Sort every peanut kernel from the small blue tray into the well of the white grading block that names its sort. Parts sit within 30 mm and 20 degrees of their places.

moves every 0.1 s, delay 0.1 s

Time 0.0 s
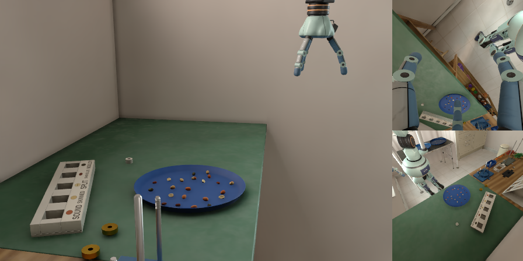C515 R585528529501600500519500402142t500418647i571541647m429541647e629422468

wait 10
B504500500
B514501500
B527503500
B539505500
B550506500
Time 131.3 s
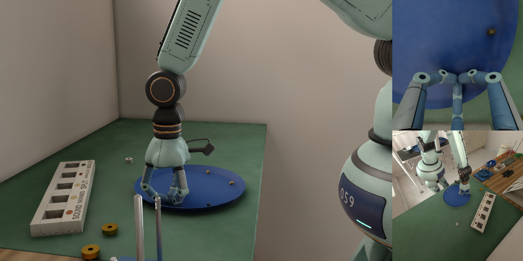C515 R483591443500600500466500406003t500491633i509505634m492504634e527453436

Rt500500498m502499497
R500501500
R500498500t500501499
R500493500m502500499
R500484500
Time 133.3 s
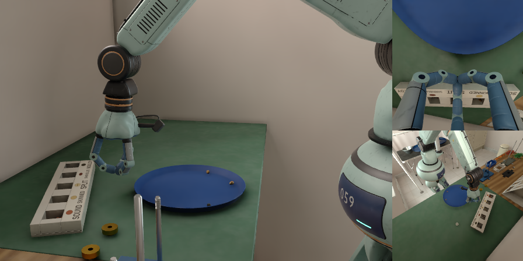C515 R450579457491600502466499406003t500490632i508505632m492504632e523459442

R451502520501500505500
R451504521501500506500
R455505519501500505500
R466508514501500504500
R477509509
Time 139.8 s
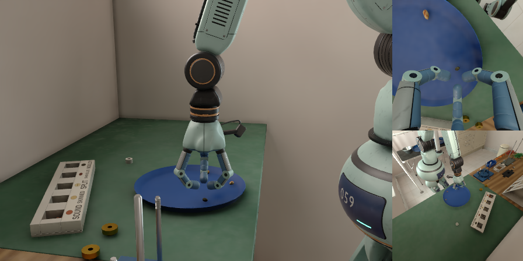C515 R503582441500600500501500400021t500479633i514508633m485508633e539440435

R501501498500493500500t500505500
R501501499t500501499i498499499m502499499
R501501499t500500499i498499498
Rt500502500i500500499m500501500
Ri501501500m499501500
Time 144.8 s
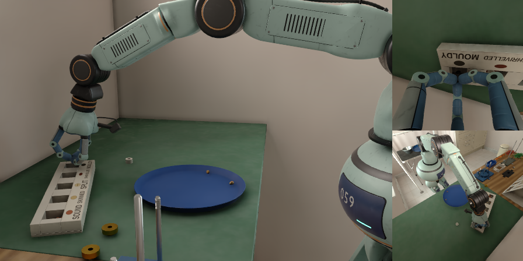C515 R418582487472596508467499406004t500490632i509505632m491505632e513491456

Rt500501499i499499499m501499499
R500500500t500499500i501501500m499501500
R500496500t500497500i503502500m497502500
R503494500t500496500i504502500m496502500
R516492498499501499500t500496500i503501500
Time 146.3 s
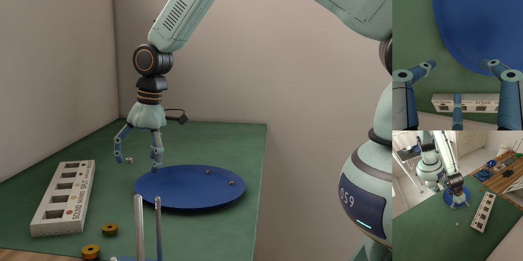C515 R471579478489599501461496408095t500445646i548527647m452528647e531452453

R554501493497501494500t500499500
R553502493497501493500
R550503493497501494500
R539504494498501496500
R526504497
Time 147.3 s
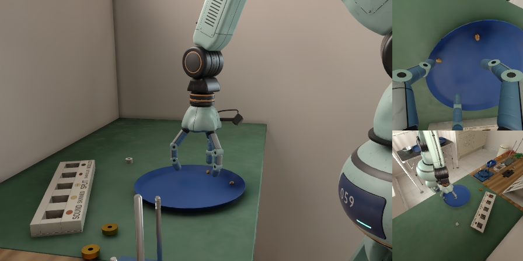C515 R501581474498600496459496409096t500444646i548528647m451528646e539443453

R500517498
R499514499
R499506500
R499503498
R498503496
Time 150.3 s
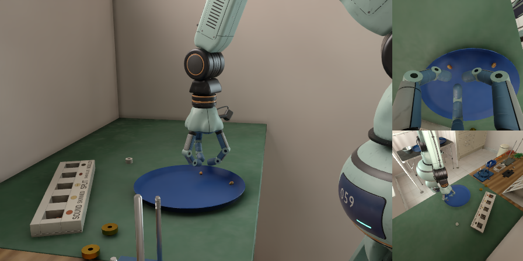C515 R503582478500600500526500404021t500478632i515508632m486508632e539443455

R501502501500498500500m500500501
Rt500504501
R500500500t500500499i498499499m502499499
Rt500502498i495498497m505497497
Rt500501500i500501500m499500500
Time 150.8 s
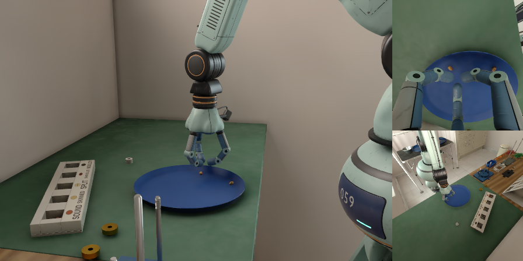C515 R504582478500600500530500405014t500483631i512507631m488507631e539443455

R500500500500501500500m498501501
R500501501500505500500
R499501501501509500500
R499501501501514500500
R499501501501517500500
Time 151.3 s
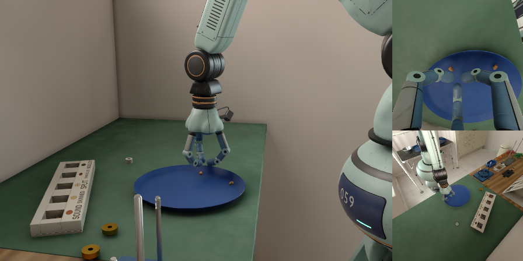C515 R503583479500600501517501402016t500484632i513508632m486508632e539444455

R499501501500519500500
R499500501500519501500
R499501502501519501500
R499501502501518500500
R499501501501518500500
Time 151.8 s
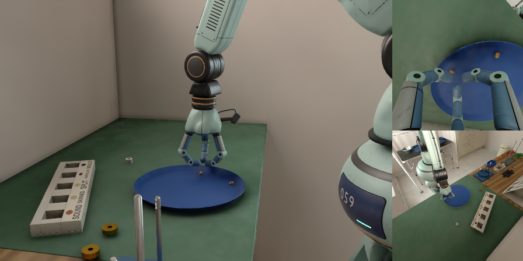C515 R503583480499600502482502402016t500484632i513508632m486508632e538444455

R499501501501519500500
R499501502500519501500
R499501502500518501500
R499501502501519500500
R499502501501519500500
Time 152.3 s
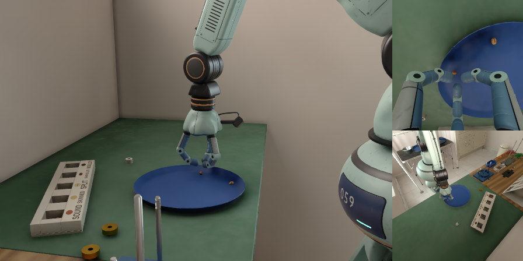C515 R502584480499600503452503412016t500484632i513508632m486508632e538445455

R499502501501518500500
R499501501501518501500
R499501501501519501500
R499502501500519500500
R499502501500518500500
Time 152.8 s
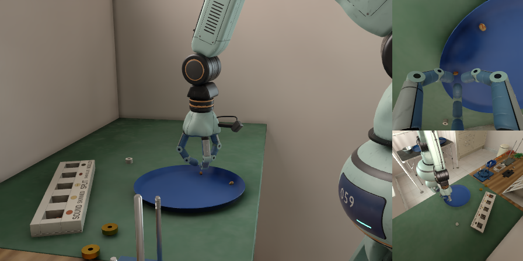C515 R502585481500600505422504438016t500484632i513508632m486508632e537446455

R500501501501518500500
R500501500501519501500
R500501500501519501500
R500501500501518500500
R499501500500517500500
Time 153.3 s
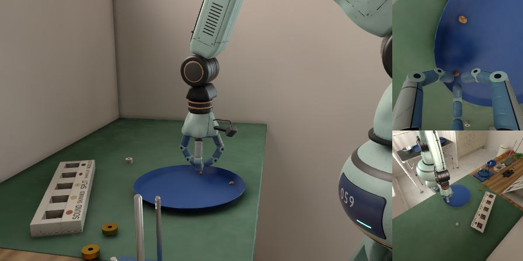C515 R502585482502600507405504468016t500484632i513508632m486508632e536446455

R499501500500511500500
hold
hold
hold
R500508501
R500516502t500505500i496498500m504498500
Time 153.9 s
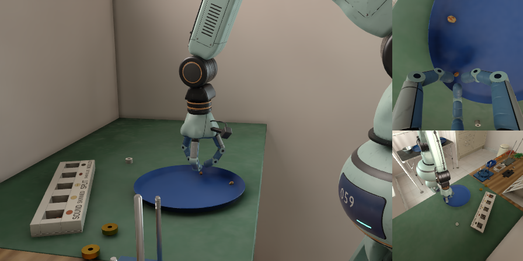C515 R502586482502600507403504477016t500484632i513508632m486508632e535448456

R500515501
R500509500i496497500m504498500
Rt500504500i496497500m504498500
R501501500t500502500m504498500
Rt500499500i496498500m499500500
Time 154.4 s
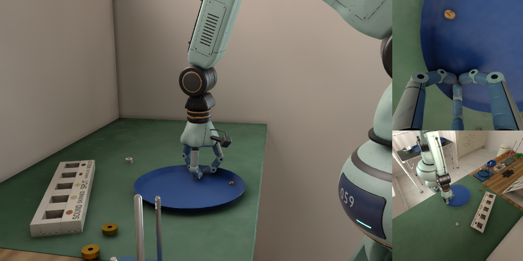C515 R502591482502600507403504477005t500489632i509505632m491506633e533450457

Rt500501499i499499499m502499498
R500498500t500503498i497498497m504497496
R500494500t500504498m505497497
R500485499i497498498m505497497
R500479498t500504498i497498498
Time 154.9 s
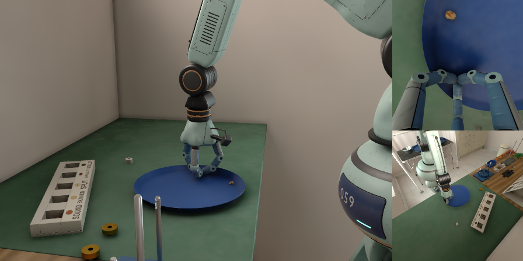C515 R502590482502600507403504477004t500489632i507504631m491505632e533450456

R500485499m505496496
R500494500
hold
hold
R491495494500495500500
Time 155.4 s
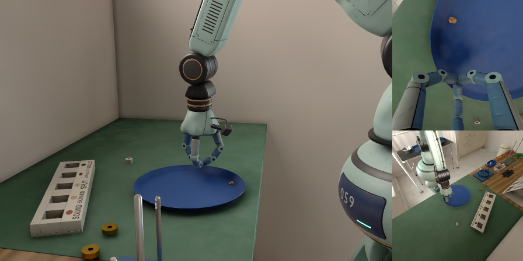C515 R502584482502600507403504477004t500490632i508504632m491505632e537445455

R480490488500490500500
R469490481499487500500
R461493476499485500500
R458496473499483500500
R457497472498483501500
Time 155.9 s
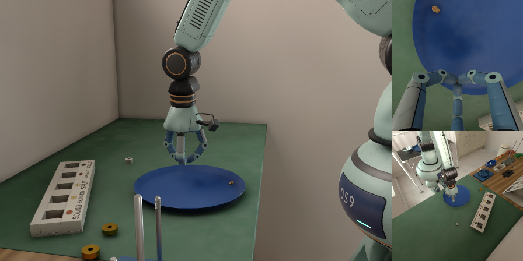C515 R489580474501600506409504459004t500490632i508504632m491505632e534446450

R456498472498483501500
R456500472499482501500
R456500472499482501500
R456500472498483500500
R457500473498483500500
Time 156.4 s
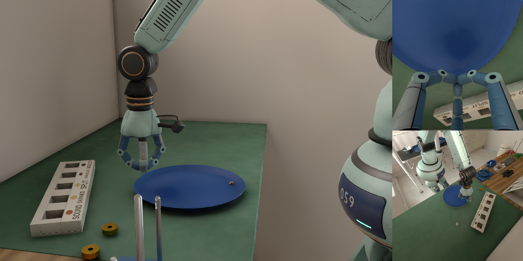C515 R465579459499600504427502432004t500490633i508505632m491505632e526455442

R456501472499483501500
R456501472499483501500
R456502472499482501500
R458504474498482501500
R461506475498484501500
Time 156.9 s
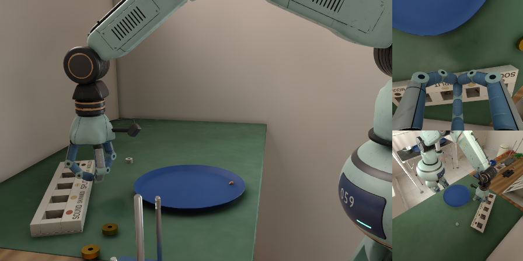C515 R441579444499600502453501412004t500490633i508505632m491505632e516471436

R470508481499491501500
R480508488
R490505494
R497502499500500501500
hold
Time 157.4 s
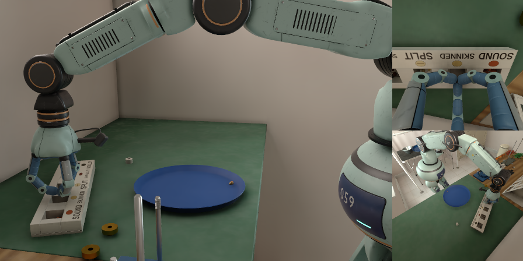C515 R427583435498600500466500406004t500490633i507505632m491505632e510490432

hold
R499503500
R499506500i498499499m504496497
R500504500t500501499i499500500m501499499
R500499500t500499500i501500500m499501500
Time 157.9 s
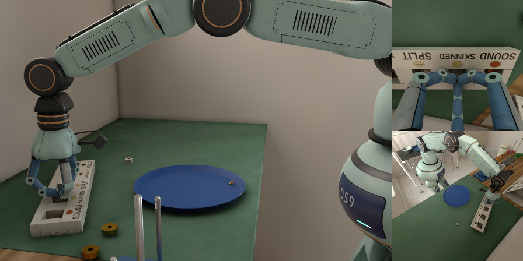C515 R427584435498600500466500406004t500490633i507505632m491505633e509491432

R500496500t500496500i503501500m497502500
R502494501t500495500i505502500m496502500
R513492505500504500500
R526490509499509500500t500495500i506503500m495502500
R537491513499513500500t500485502i515509501m486508500
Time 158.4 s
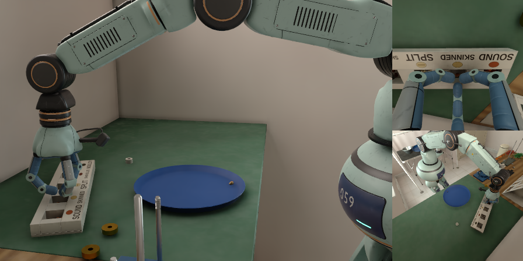C515 R431581437498600500463499407014t500485633i512507632m487507633e512480433

R545494516499516500500t500481506i524514513m477513512
R548497516500517500500t500471513i527516514m473516513
R548498516500517499500t500472512i521512510m479512510
R548499516499517499500i515509504m485509504
R547500517499517499500
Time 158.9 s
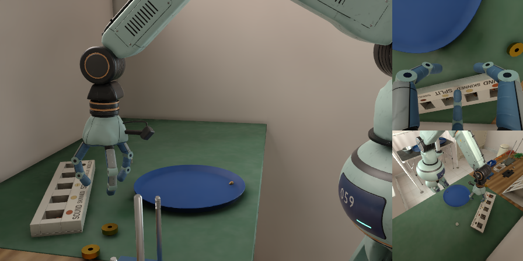C515 R453579444496600500439498421076t500454645i540523645m460523645e521461436

R548500517499517499500
R548500516499517499500t500499499
R548500516500517499500
R548500517500517499500
R547500516499517500500
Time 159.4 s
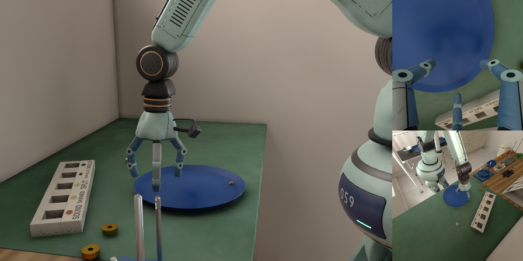C515 R481579453496600499415496447095t500445647i548528647m452528646e534445442

R547501516499517500500
R545502516500517499500
R542503515500516499500
R532504511500510499500
R522504507
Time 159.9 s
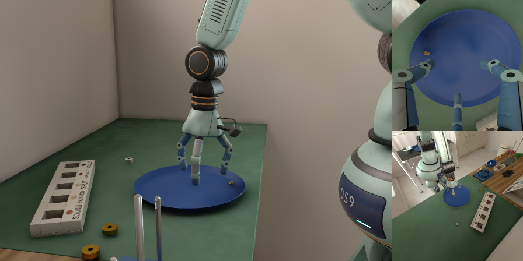C515 R504580461495600499404495473095t500444647i548528647m452528646e541439446

R511503504
hold
hold
R500500500
R500501500
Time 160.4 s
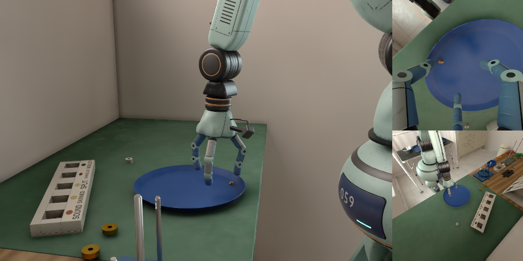C515 R510581463496600499403496476095t500444647i548528647m452528646e542438447

R500509500
R499517500
R497514499
R496507499
R493503498
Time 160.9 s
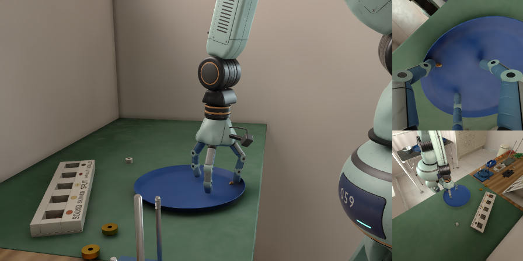C515 R509586463496600499403496476095t500445647i548528647m452528646e538442448

R491501497
R489500497
R490500498
R492500498
R494498498
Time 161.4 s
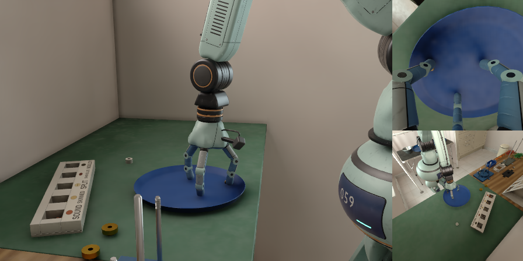C515 R504587462496600499403496476095t500444647i548528647m452528646e536444447

R497492499
R500486500
R502488501500496500500
R503494501500491500500t500506500i495497500m505497500
R504498501500487500500t500512499i490494499m511494499
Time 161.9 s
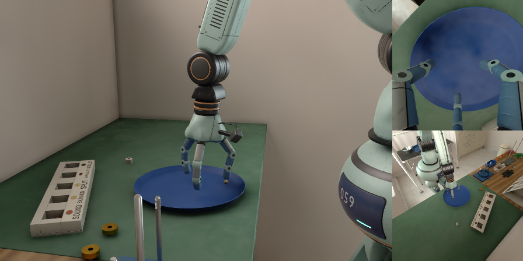C515 R503582461496600499404496472095t500444647i548528647m452528646e540441446

R505499501500484499500t500512498i490494498m511494498
R507499502501483499500t500511495i490494494m511494494
R508499502501483500500t500511491i488493488m513493487
R508500502500483500500t500512488i489494488m511494488
R509500502500483499500t500511491i490494492m509494492
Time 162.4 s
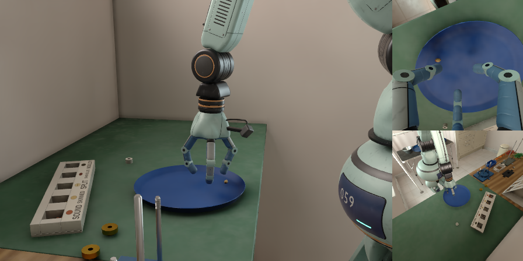C515 R506581462497600499415497447061t500461641i533519641m468519640e541440447

R510500503501483499500i491495497m508495498
R509500503501483499500t500504499i490494499m511493500
R509500502501483499500t500503500i490494500m510494500
R508500502501483499500t500505500i495497500m505497500
R507501502501483500500t500507500i496498500m503498500
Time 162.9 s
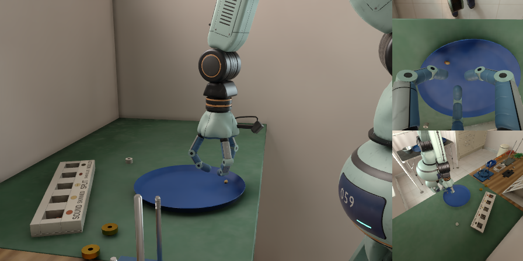C515 R511582463499600499436499423030t500473633i518510633m483510633e542439447

R506501501500483500500m502499500
R506501501500483499500t500504500i498499500
R505502501501484499500t500505500
R503502501501490499500t500501499i499499499m501499499
Rt500502498i496498497m504498497
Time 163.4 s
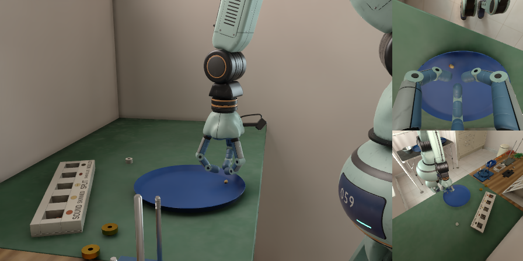C515 R515582464500600500466500406018t500482633i514508633m486508633e542439448

R500501500t500502500i499500500m500500499
Ri501500501m499501501
R500500500
hold
hold
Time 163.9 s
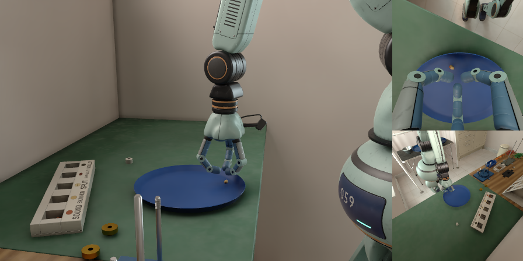C515 R515582464500600500467500406016t500484633i514507633m487508633e542439448

R501504503500500498500
R501509505501500496500
R501511507502500495500
R501512507503500495500
R501511505502500497500
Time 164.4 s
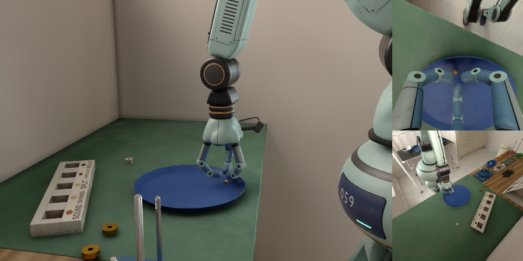C515 R516586467506600502467504406016t500484633i514508633m486508633e539442449

R502511502t500505500i495498500m505497500
R501509501
R501507500t500505500i495498500
R500504500t500505500i495497500m505497500
Rt500499500i500499500m505497500
